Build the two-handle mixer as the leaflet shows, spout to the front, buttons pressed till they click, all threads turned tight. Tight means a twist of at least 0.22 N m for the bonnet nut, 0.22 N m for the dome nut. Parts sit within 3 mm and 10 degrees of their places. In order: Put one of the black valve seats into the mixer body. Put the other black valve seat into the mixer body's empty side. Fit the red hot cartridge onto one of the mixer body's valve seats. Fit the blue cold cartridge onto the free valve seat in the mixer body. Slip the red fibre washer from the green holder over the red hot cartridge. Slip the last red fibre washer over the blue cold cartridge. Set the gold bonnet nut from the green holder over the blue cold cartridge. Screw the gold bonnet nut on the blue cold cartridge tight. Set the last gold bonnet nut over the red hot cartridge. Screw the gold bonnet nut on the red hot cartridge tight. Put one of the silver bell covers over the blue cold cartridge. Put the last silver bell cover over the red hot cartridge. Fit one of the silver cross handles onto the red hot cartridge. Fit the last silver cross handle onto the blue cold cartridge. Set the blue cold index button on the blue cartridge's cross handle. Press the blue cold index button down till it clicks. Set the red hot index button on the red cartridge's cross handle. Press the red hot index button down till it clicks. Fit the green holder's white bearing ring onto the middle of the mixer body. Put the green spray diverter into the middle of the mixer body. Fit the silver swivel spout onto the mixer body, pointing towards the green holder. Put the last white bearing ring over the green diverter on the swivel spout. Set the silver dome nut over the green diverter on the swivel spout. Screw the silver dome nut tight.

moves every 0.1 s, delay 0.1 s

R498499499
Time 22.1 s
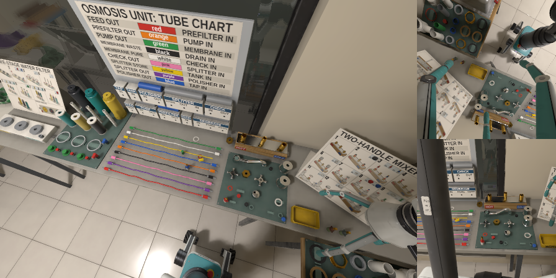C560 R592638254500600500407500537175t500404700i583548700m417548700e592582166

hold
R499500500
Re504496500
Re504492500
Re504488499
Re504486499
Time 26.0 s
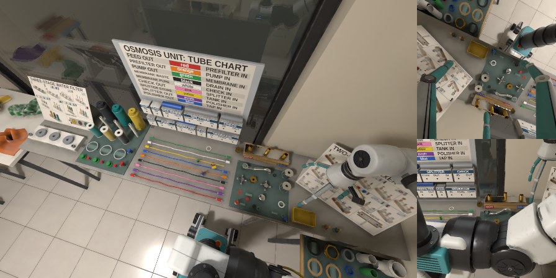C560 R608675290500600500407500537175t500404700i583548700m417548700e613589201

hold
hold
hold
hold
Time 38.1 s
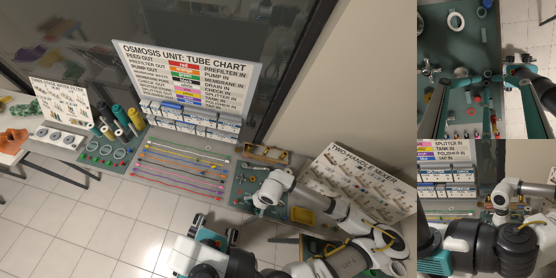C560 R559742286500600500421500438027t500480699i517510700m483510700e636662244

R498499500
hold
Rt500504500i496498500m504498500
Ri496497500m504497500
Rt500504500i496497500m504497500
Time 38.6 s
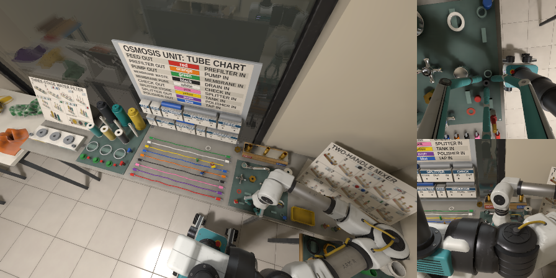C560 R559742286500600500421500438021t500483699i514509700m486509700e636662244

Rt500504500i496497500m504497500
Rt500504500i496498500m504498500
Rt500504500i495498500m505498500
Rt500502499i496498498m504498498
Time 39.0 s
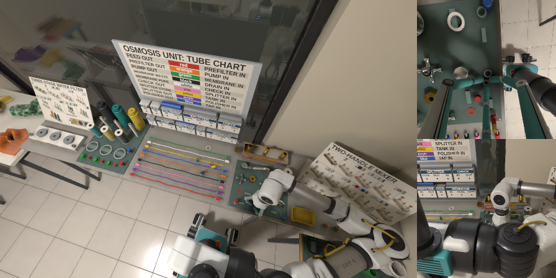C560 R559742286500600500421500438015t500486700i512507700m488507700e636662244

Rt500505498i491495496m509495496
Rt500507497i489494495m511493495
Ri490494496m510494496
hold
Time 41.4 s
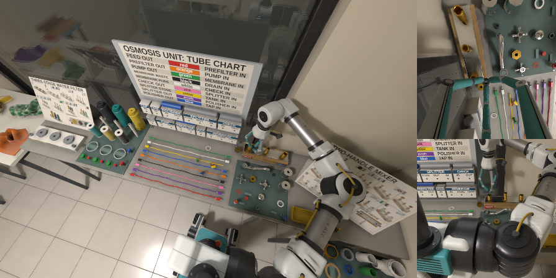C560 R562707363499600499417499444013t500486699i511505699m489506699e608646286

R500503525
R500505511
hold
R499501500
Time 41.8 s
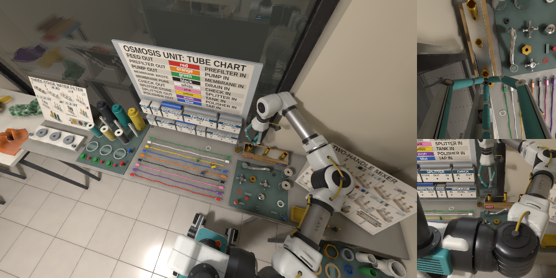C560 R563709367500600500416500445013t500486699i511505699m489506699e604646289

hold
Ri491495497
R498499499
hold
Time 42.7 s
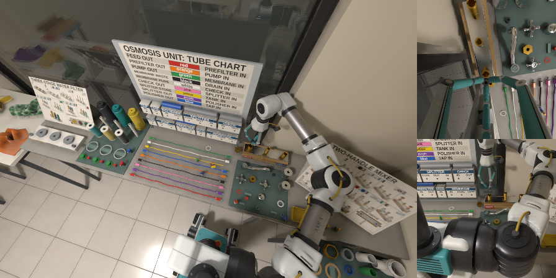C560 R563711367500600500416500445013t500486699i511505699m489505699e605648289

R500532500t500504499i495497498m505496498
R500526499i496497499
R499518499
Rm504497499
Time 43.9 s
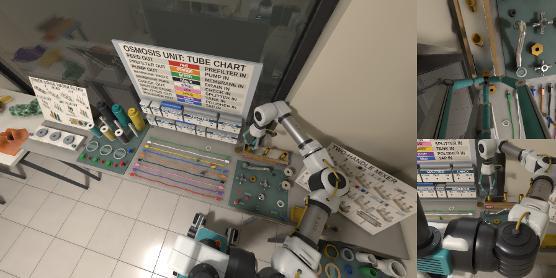C560 R563722367500600500416500445014t500485699i511506700m489506699e605653289

hold
hold
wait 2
Rt500502499i498498499m502499499
Rt500499500i500500501m500500501
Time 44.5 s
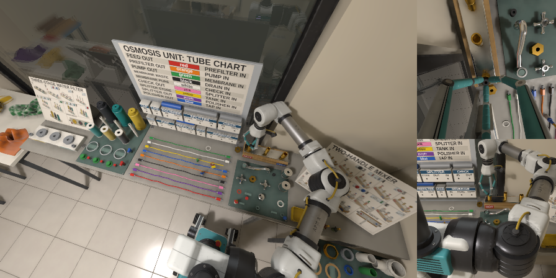C560 R563723367500600500416500445014t500485699i511506700m488506699e606653289

Ri501501500m499500500
Rt500498500i502501500m498501500
Rt500498500i502501499
Rt500497500i503502500m497501500
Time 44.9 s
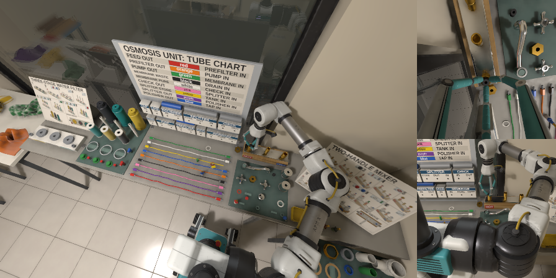C560 R563723367500600500416500445018t500483699i513507700m487506699e606653289

Ri504503500m497502500
Rm497502500
hold
Rm499501500
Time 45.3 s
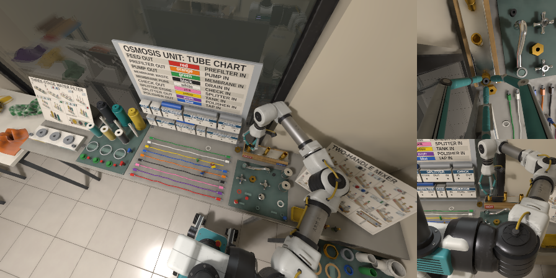C560 R563723367500600500416500445025t500481699i517510700m483509699e605653289

Rm500501500
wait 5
R499498500
R499496501
R500494501t500503500i496498499m503499500
Rt500504500i495497499m504498500
R499496500t500504500i495497500
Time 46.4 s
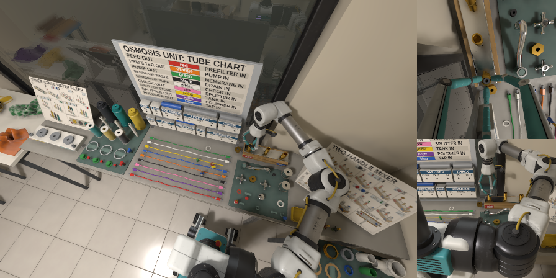C560 R563722368500600500416500445020t500483699i514508699m486509699e605653289

Rt500504500i496498500m504497500
Rt500504500i496498500m504497500
Rt500504500i496498500m504498500
Rt500504500i496498500m504498500
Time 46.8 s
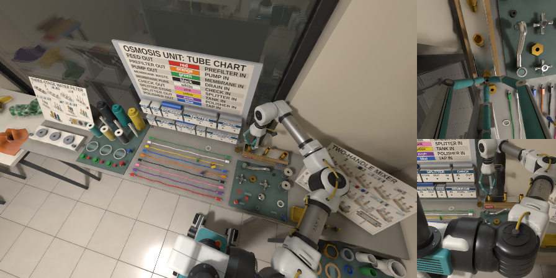C560 R563721368500600500416500445011t500488699i510506699m490506699e605653289

Rt500504500i496498500m504498500
Rt500504500i496498500m504498500
Rt500504500i496498500m504498500
Rt500504500i496498500m504498500
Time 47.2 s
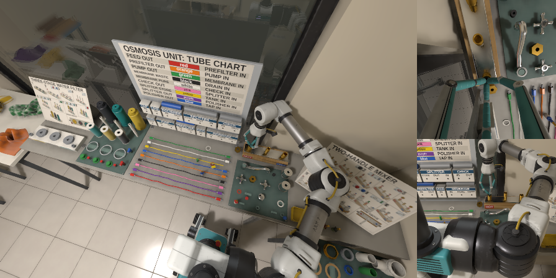C560 R563721368500600500416500445001t500493699i506503700m494504700e605653289

Rt500501500i499499500m501499500
Rt500505498i493496497m507496497
R499500499
Ri493496497
R499501499
R499501499
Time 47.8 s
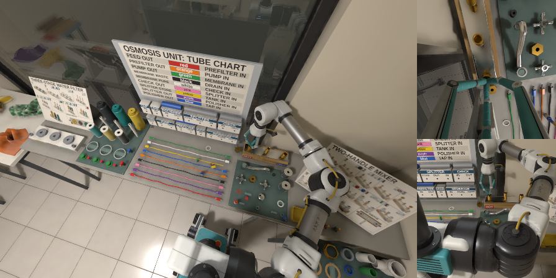C560 R563722368500600500416500445000t500494699i505503700m495503700e605653289

R499502499
R499502499
R499502500
hold
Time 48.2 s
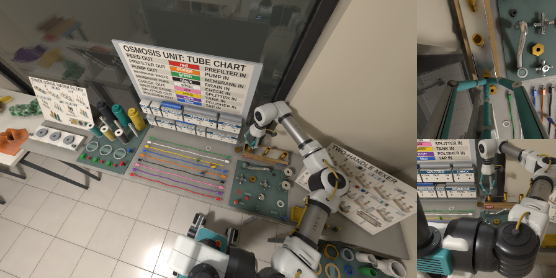C560 R563723368500600500416500445000t500494699i505503700m495503700e605653289

R498498500t500500499i498499498m501499498
R498496499t500492500i506503499m494503499
Rt500488500i511506500m490506500
Rm490506501
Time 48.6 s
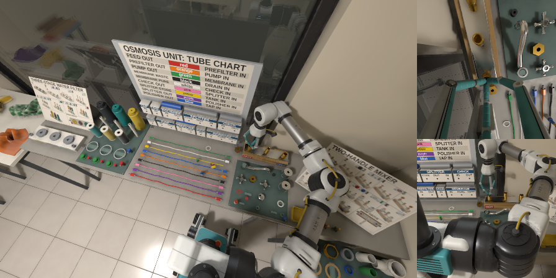C560 R563722368500600500416500445016t500485699i512507699m488507699e605653289

hold
hold
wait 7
R500493497500497500500
R503487494500494500500
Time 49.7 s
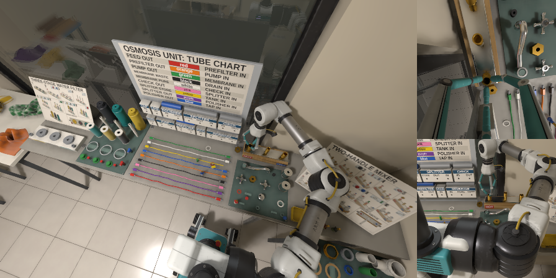C560 R563722367500600500417500445024t500482699i516509700m484509700e605653289

R511483484500488500500
R520483474500482500500
R528487464500478500500
R533491458500476500500e538496461
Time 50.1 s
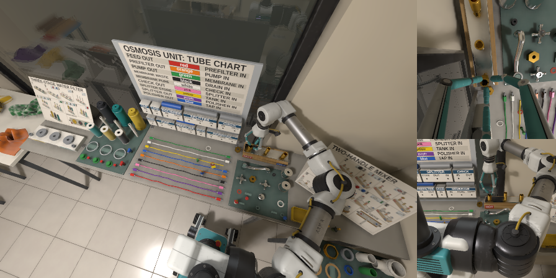C560 R568718362500600500425500434024t500482699i516509700m484509700e612651283

R535495455500475500500
R536499454499475500500
R536504454499475500500
R536509454499475500500t500498500i502501500m499501500
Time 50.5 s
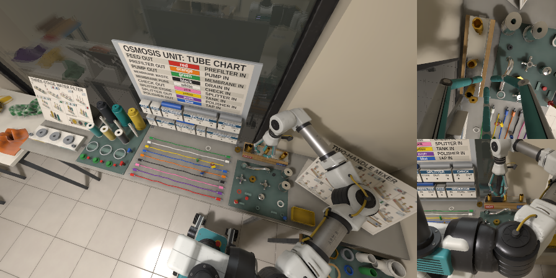C560 R580716346500600501449500414024t500482699i516509700m484509700e624651269

R535516454499475500500
R533524456500475500500
R528535462499477500500
R522542470499480500500
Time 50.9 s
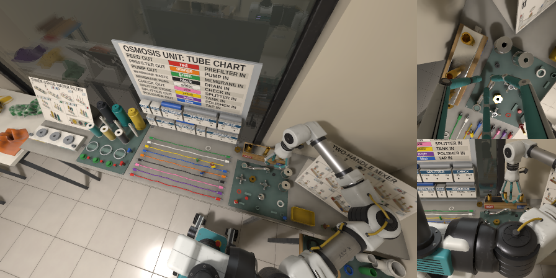C560 R590722334500600501472501404027t500480699i517510700m483510700e633655253

R513540481499486500500
R506532490500491500500
R501519496
hold
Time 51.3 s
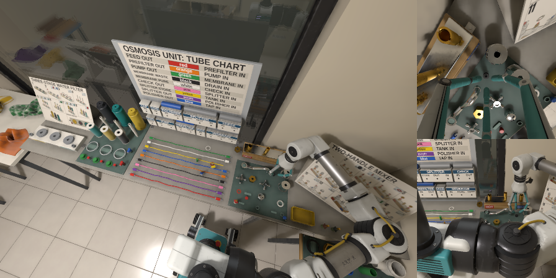C560 R595735328499600500488500401027t500480699i518510700m483510700e634660248

hold
hold
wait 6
R500500500
R500502500
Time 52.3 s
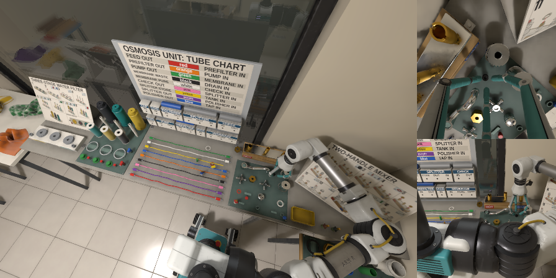C560 R595736328499600500488500401027t500480699i518510700m483510700e634660248

R500504500
R499505500500500499500
R499505501
R499505501
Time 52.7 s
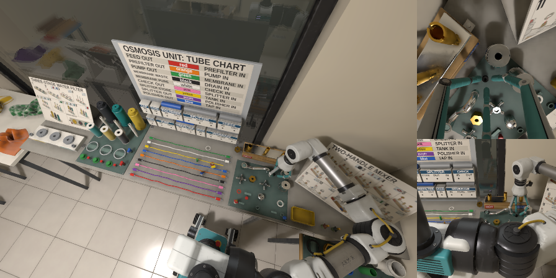C560 R595738328500600500488500401027t500480699i518510700m483510700e634661248

R499505501
R499505501
R499505501
R499505501
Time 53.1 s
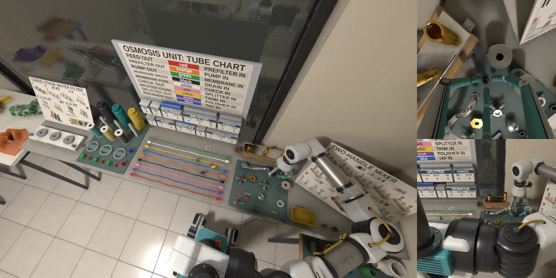C560 R595740329500600500488500401027t500480699i518510700m483510700e634662249

R499505500
R499504500
R499503499
R499502499
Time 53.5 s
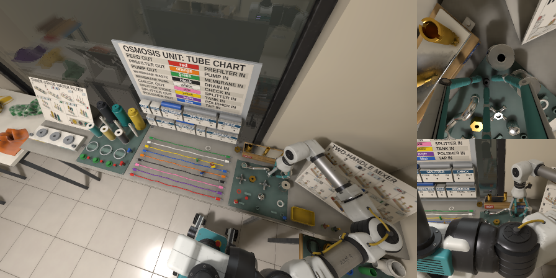C560 R595742329500600500488500401027t500480699i518510700m483510700e634662249

R499501499
R499502499
hold
R499499500
hold
Ri499501500
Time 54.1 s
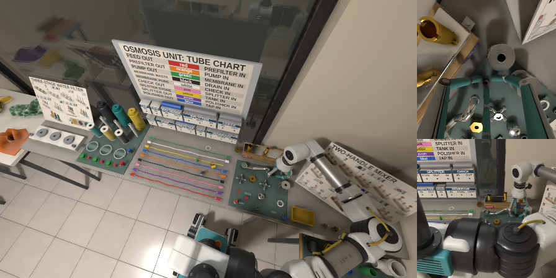C560 R596742329500600500488500401027t500480699i517510699m483510699e634662249

Rm499500500
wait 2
Rt500503500i497498500m503498500
Rt500504500i496497500m504498500
Rt500504500m504498500
R499499499t500504500i496497500m504498500
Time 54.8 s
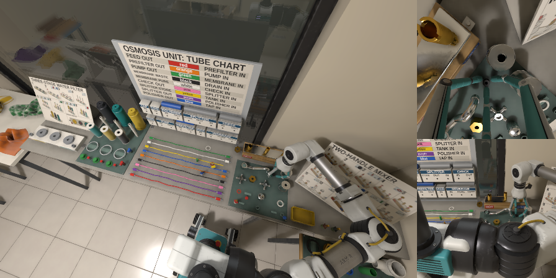C560 R596742329500600500488500401019t500484699i514508699m486508699e634662249

Rt500504500i496498500m504498500
Rt500504500i496498500m504498500
Rt500501500i499499500m501499500
Rt500504499i494496498m506496498
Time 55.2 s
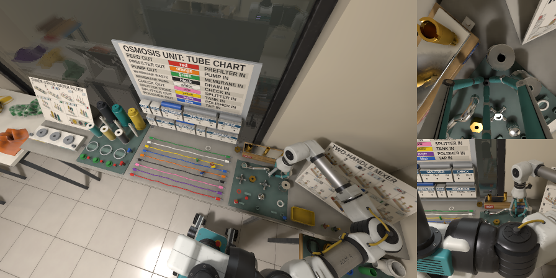C560 R596742329500600500488500401015t500486700i512507700m488507700e634662249

Rt500508497i489494496m511494496
hold
Ri490495496
Rt500506498m510494496
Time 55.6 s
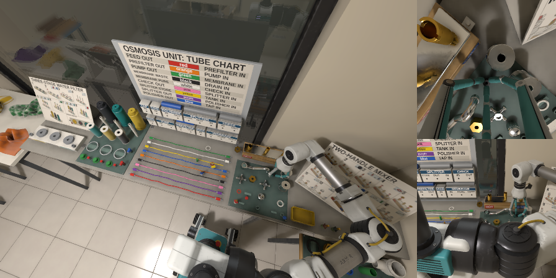C560 R596742329500600500488500401013t500488699i511506699m488507699e634662249

hold
hold
R499494500
R499487500
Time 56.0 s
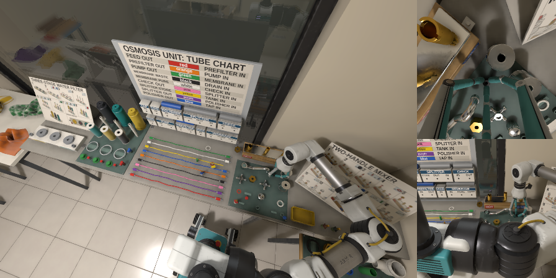C560 R596742329500600500488500401013t500487699i511506699m488507699e634662249

R500474503500504500500
R503463507500508500500
R508453515500514500500
R513448524500519500500
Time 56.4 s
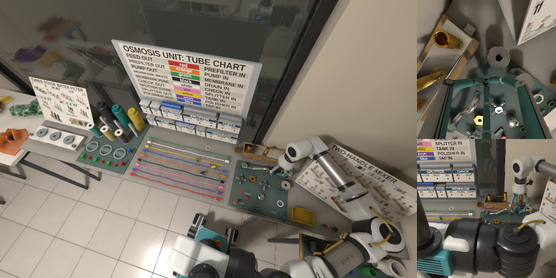C560 R597732331500600500481500402013t500487699i511506699m488507699e634659250

R517448530500522500500
R520451534500524500500
R521455536500524499500
R521461536500524499500
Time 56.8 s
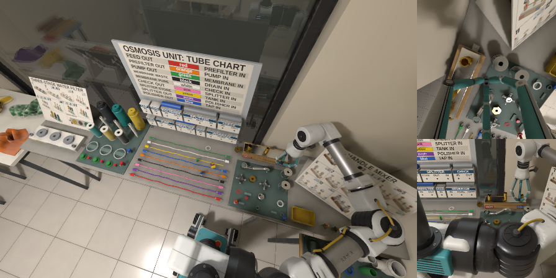C560 R603716341499600500456500410013t500487699i511506699m488507699e631653257

R520467535500523499500
R518473531500522499500
R514482524500519499500
R510491517501515499500
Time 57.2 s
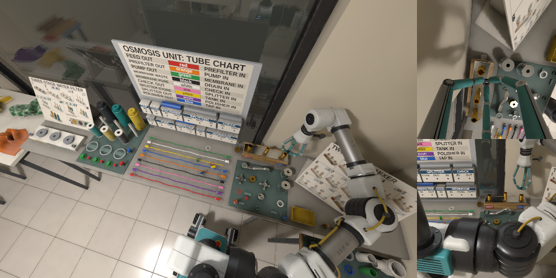C560 R610707352500600499434499425013t500487699i511506699m488507699e625648265

R505500510501510500500i490497496
R503506505501506500500
R500506502
hold
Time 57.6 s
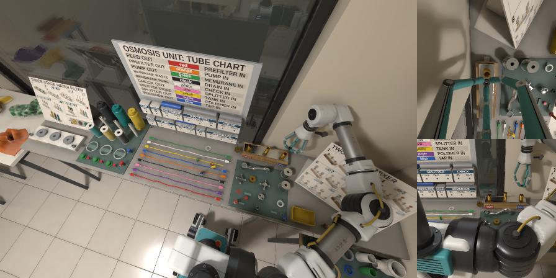C560 R612708354500600500429500430013t500488699i510507699m488507699e624649267

R498500499500501499500
R498499499
hold
hold
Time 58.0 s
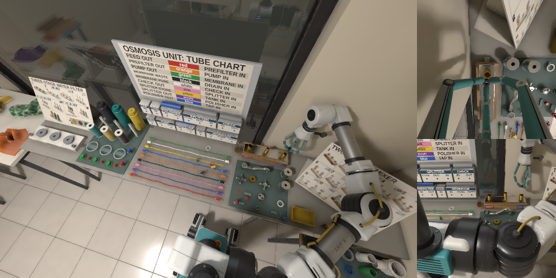C560 R612709354500600500428500431013t500488699i510507699m488507699e624649267

hold
Ri491495497m511494496
hold
hold
R499510499t500505498i492496497m509495496
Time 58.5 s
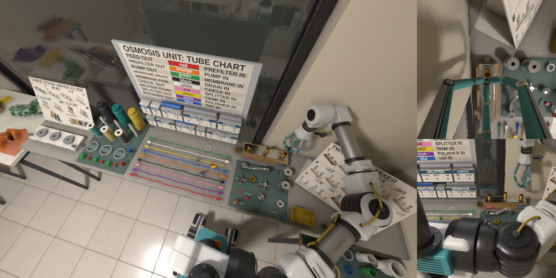C560 R612709354500600500428500431013t500487699i511506699m488507699e624649267

R499521498t500504499i493497498m508496497
R499531497t500503499i494498498m507496497
R498532497e503513497
R498526498t500503499i495498498m506497498
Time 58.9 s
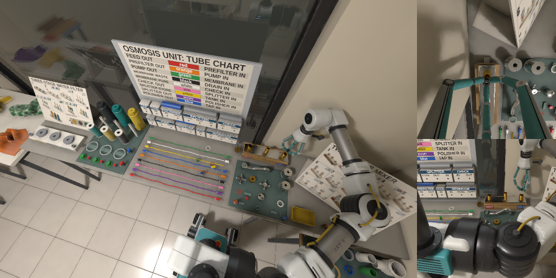C560 R612718354500600500428500431013t500487699i511507699m488507699e625652266

R498517498
R499509499
R499503499t500502499
hold
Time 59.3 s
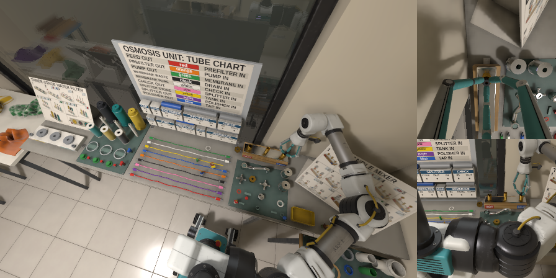C560 R612722354500600500428500431014t500487699i511507699m488507699e626654266

Ri495498499m505497498
Ri496498499
hold
Rm506497498
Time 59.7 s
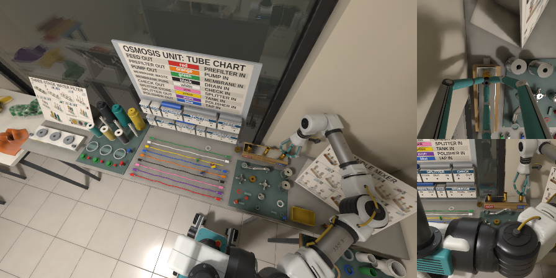C560 R612722354500600500428500431014t500486699i511506699m488507699e626654266

hold
hold
R499499499
R499500499
hold
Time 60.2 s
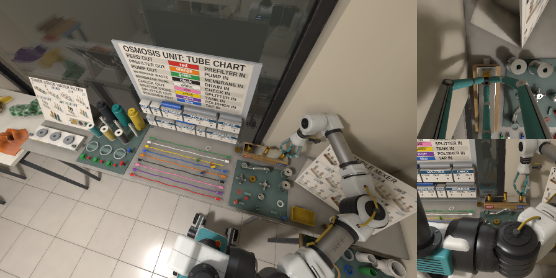C560 R612722354500600500428500431014t500486699i511506699m489507699e626654266

R498500500
R498500500
hold
R499499499
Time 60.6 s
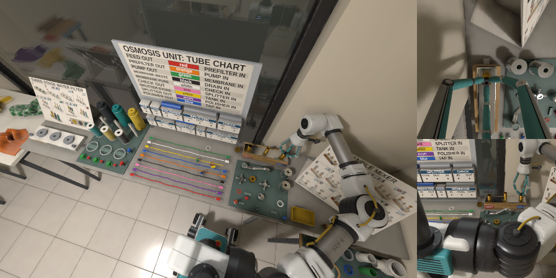C560 R612723354500600500428500431014t500486699i511506699m489507699e626654266

hold
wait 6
Rt500502500i495499498m505497498
hold
hold
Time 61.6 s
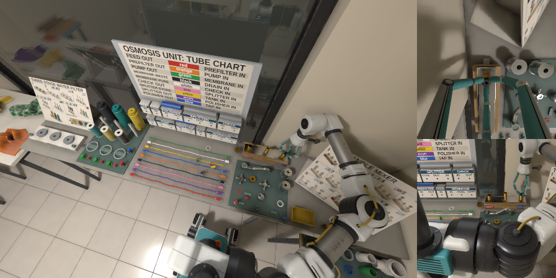C560 R612723354500600500428500431014t500486699i511506699m488506699e626654266

Rt500501499i498499499m503499499
Rt500500499i500500501m500501500
Rt500499500i501500500m499501500
Rt500498500i502501500m499501500
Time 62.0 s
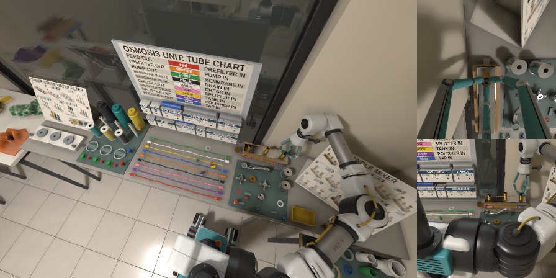C560 R612723354500600500428500431016t500485699i512507700m487507699e626654266

Rt500497500m498501500
Rt500497500i503502500m498501500
Ri503502500m497502500
hold
